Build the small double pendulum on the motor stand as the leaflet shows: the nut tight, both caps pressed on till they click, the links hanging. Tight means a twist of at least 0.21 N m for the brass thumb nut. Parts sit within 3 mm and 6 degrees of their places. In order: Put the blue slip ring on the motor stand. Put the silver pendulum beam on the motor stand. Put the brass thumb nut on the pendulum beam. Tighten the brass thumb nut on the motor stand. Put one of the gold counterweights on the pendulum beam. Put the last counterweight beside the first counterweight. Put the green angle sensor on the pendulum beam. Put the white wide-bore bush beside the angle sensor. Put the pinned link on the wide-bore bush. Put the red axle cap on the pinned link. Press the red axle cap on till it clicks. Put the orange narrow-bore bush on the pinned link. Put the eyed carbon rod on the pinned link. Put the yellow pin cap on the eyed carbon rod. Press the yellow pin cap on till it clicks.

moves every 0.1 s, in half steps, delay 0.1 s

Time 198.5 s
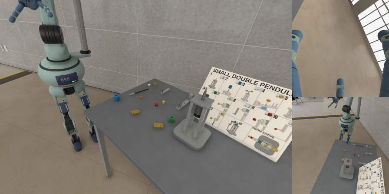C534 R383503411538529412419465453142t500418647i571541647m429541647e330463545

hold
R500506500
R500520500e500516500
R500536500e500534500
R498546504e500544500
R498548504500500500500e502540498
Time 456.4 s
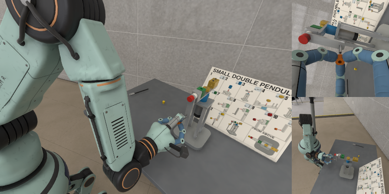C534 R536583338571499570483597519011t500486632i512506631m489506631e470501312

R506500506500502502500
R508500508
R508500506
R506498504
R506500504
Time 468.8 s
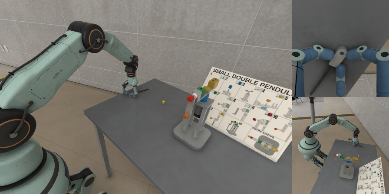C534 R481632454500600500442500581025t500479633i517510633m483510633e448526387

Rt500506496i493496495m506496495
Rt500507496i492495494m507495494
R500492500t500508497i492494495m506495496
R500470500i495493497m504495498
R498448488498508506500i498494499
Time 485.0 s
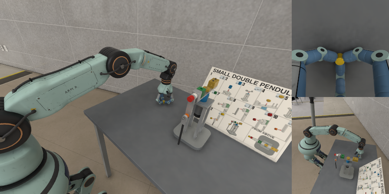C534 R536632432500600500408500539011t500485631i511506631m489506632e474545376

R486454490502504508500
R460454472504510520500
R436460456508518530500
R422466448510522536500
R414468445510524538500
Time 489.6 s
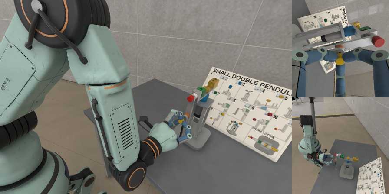C534 R539583339571496571548429449010t500486631i511506631m489506632e472503313

R502500500
R504500502
R504500504
R504500504
R504498504
R504500504
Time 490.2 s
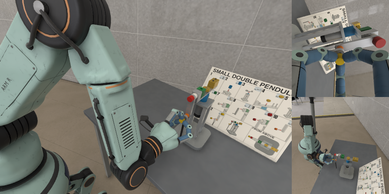C534 R540583340570496571548429449010t500486631i511506631m489506632e472503313

R504500502
hold
R500500500
hold
hold
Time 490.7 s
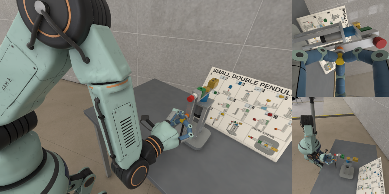C534 R540583341571496571548429449010t500486631i511506631m489506632e472503313

hold
Rm514489488
hold
R502500502
R504500502
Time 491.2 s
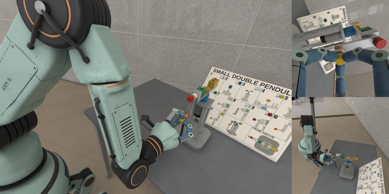C534 R540583341571496571548429449010t500486631i511506631m489506632e472503313

R504500504502502498500
R504500504
R502500504
hold
hold
Rt500509494i488494491m511492491
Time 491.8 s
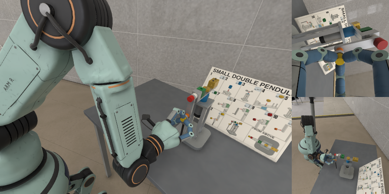C534 R541583342571495570547429448011t500486631i511506631m489506632e473504314

Rt500503498i496498497m504497497
Rt500499500i501500500m499500500
Rt500497500i503502500m497502500
Rt500495500i504502500m496503500
Rt500493501i507504500m493505500
Rt500495501
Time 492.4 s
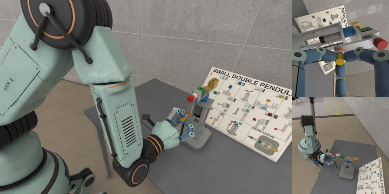C534 R541583342571495570547429448016t500483632i513508632m487507632e473504314

Rt500498501i504502501m496502501
R498500498
R486502484i500500501
R468504472500498502500
R450508484504484508500
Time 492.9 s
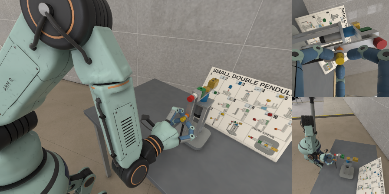C534 R540583340571495570547429447028t500478633i519511632m481511633e473504313

R438512506508468516500
R432516522510454524500
R428520530510446530500
R424524528508444534500
R420524522504444536500
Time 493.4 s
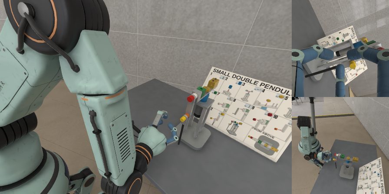C534 R522587342547500588572442462028t500478633i519511633m481511633e473504307

R418524510500446536500
R416526498496446538500
R414526487492446540500
R414524483488446540500
R418520480484448540500
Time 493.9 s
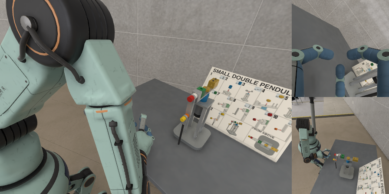C534 R498594344498509600596473504028t500478633i519511633m481511633e475507303

R422518478480448540500
R426514476476446540500
R428510476472446538500
R436506478466446536500
R442502478462446534500
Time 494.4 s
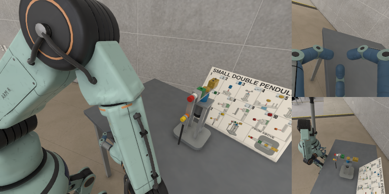C534 R476598337448517584586514550028t500478633i519511633m481511633e477509306

R452498482456446532500
R460494486452446528500
R468488494450448520500
R474484502450448514500
R478482512448448508500
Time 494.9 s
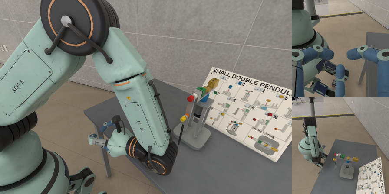C534 R462597331412525539546558567028t500478633i519511633m481511633e475507320

R482480520448450502500
R486478522448452496500
R490476522446454490500
R500480518448454480500
R508484512450454474500
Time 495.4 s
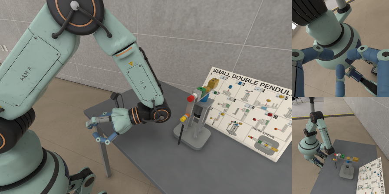C534 R457592334407531482520587544028t500478633i519511633m481511633e466501338

R518486504452456468500
R530490500454458462500
R542492498458460458500
R554494498462460454500
R566494500468460450500
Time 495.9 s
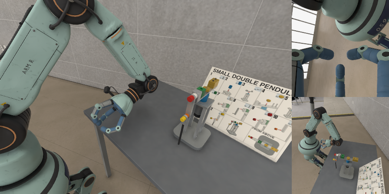C534 R465589334437538432539591514028t500478633i519511633m481511633e456498349

R574494502472460448500
R580496504478462448500
R590496509480462448500
R594496513484462450500
R596496517488462452500
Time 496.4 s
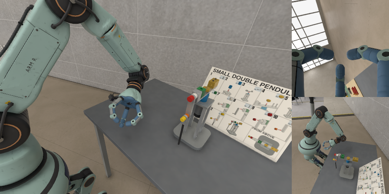C534 R487587335485537408574566515028t500478633i519511633m481511633e452498355

R596494525492462452500
R594492533494462454500
R590490541498462456500
R590490549500460458500
R586488557502458460500
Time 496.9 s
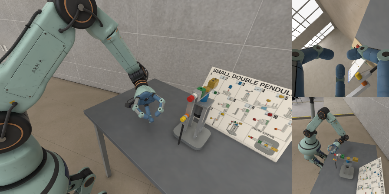C534 R514585343532527409586531539028t500478633i519511633m481511633e453502360

R580488560504458462500
R564490554506464470500
R552492544506470476500
R540498520502480486500
R530502496500490494500
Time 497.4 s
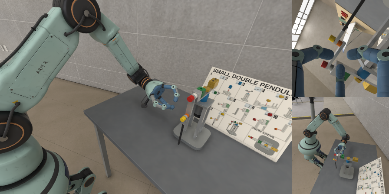C534 R535581359566516427574502567028t500478633i519511633m481511633e454505364

R518502488
R504502494
R498500500500500500500
R500500500
Rt500490504i495497502m505497502
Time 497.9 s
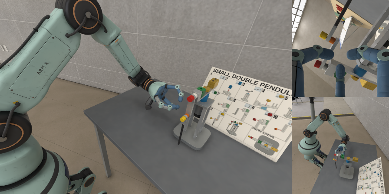C534 R539581358570514430571500570028t500478633i519511633m481511633e455506363

Rt500481508
Rt500481508
Rt500480505i495497501m505497501
Rt500480503i495497501m505497501
Rt500482503i495497501m505497501
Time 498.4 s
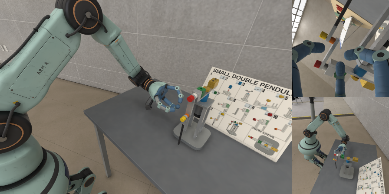C534 R539581358570514430571500570034t500458641i514508635m486508635e455506363

Rt500486502i495497501m505497501
Ri495497501m505497501
Ri495497501m505497501
Ri495497500m505497500
Ri495497500m505497500
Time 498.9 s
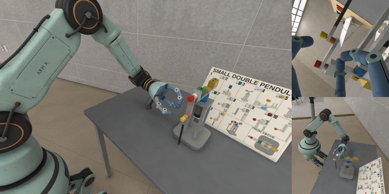C534 R539581358570514430571500570036t500438644i507504637m493504637e455506363

Rt500497501i495497500m506498500
Rt500494502i494498500m506498500
Rt500494502i494498500m506498500
R506502494t500498502i495499501m504499501
R512502486500502500500t500497501i497500501m503500501
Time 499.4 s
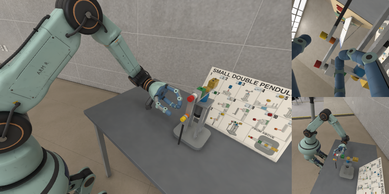C534 R539581358570514430571500570038t500432646i506501641m494501641e455506363

R518502480t500496501i498501502m502501502
R522504476t500495500i499502502m502502502
R522506476i500502502m501502502
R520504478i500502502m500502502
R512502480i500501501m500501501
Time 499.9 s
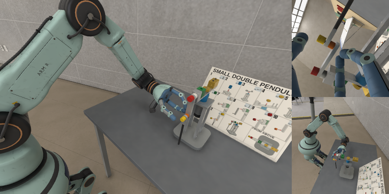C534 R544582353569514429572500570043t500427647i507503645m493503646e458507361

R506502482
R498502486
R494500490
R494500494
R494500496
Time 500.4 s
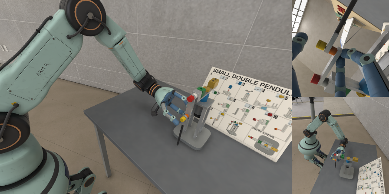C534 R545583349569514429572500570045t500427647i507504647m492504647e459506359

hold
Rm501499500
Ri499499500m502498500
Ri498498500m502497499
Rt500510500i494495496m506495495
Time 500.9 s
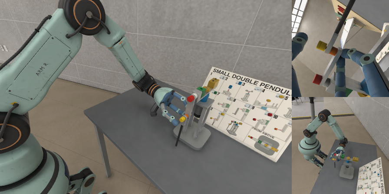C534 R544583348569514429572500570045t500427647i508505647m493505647e458505359

Rt500521503i494496496m501498498
Rt500521502i496497496m504496496
Rt500521500i497499497m505497496
Rt500521498i498499498m504498497
Rt500521498m506497497
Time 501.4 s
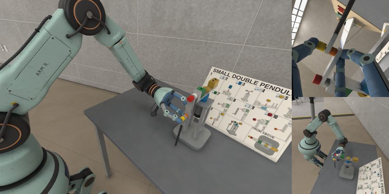C534 R544583348569514429572500570029t500448649i506504645m493504646e458505359

Rt500521497i495495497m508494495
Rt500521496i494491496m508490494
Rt500521496i495488495m507487493
Rt500521496i495486495m506486493
hold
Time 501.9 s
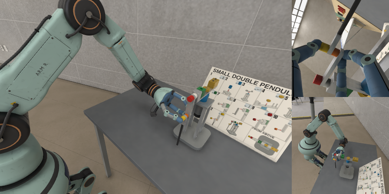C534 R544583348569514429572500570028t500453649i506507646m494507646e458505359

Ri495487495
hold
Rt500497500i504502500m496502500
Rt500482499i505503500m495503500
Rm495503500
Rt500482497i505503500m495503500
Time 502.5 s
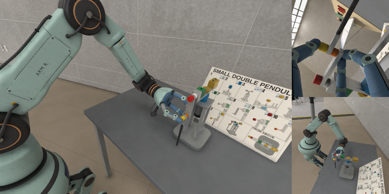C534 R544583348569514429572500570034t500448649i508507646m491508645e458505359

Rt500486497i502500500m499500500
Rt500492499i500499500
Rt500497501i499498501m501498501
Rt500502501
hold
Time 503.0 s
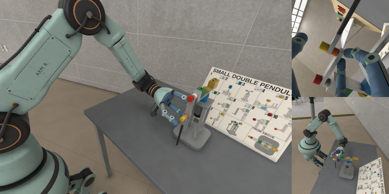C534 R544583348569514429572500570052t500427646i511509646m488509646e458505359

hold
hold
R504500504
R504500508
R498498514m500499500
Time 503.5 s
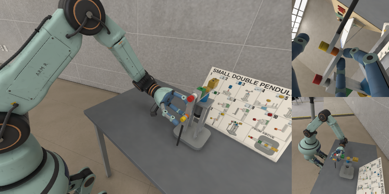C534 R545583348569514429572500570049t500429647i511508647m489508647e458506359

R488496520t500501500i501499500
R474494528
R466494534t500501500
R460494536
R458494532
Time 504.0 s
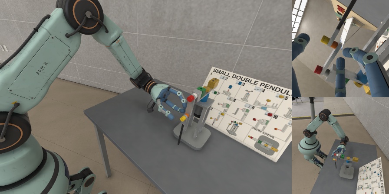C534 R540581355569514429571500570049t500430647i512507647m489507646e456505362

R458494522
R462494512
R478496506
hold
hold
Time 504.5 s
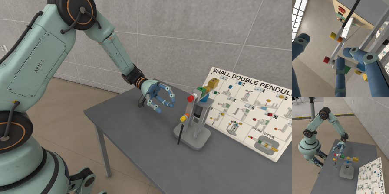C534 R530580360569514429571500570048t500430647i512507647m489507646e451503363

hold
R480492498t500515498i509505496m491505496
R460478498t500527499i526515499m474514499
R444456494t500524499
R440440488
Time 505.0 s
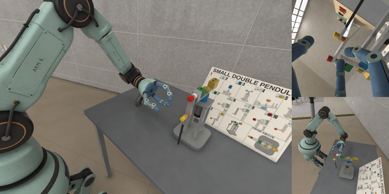C534 R526578360569514429571500570050t500444646i519511645m482511644e448500362

R444440482m492505500
R454446482
R466458484
R476470488
R488484494
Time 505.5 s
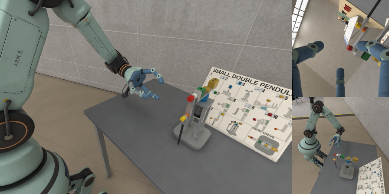C534 R512563356570514430571500570070t500457646i537521646m463521645e436489352

R496494498
hold
hold
hold
hold
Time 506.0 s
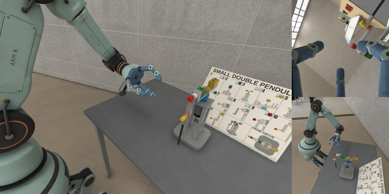C534 R510561355569514429572500570070t500457646i537522646m463521645e435488351

hold
hold
hold
hold
hold
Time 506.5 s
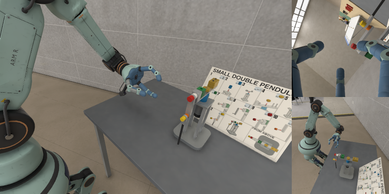C534 R510561355569514429572500570070t500457646i537522646m463521645e435488351

done
